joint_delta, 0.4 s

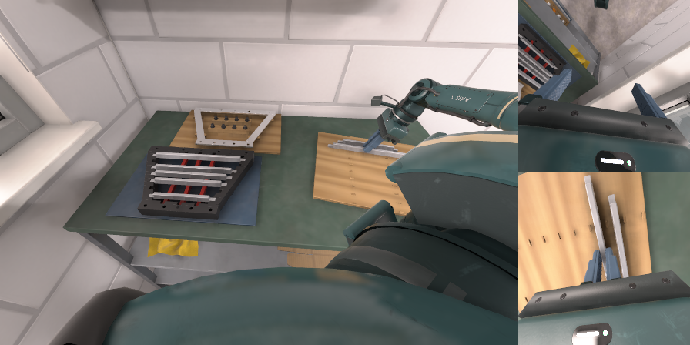R joints 91 99 -108 71 -64 68 -77, 314 -652 33, 26 22 -94, 66 -75 1, 9. L joints 135 48 -109 105 122 -97 55, 398 213 311, 0 0 -100, 0 100 0, 110. Torso joints 393. Base. Head -35 47. Camera 95 -46 471, 56 -39 -73, -57 -82 0

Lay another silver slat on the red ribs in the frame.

R506516549523467542530491 L500501500501500500500500 B500500500
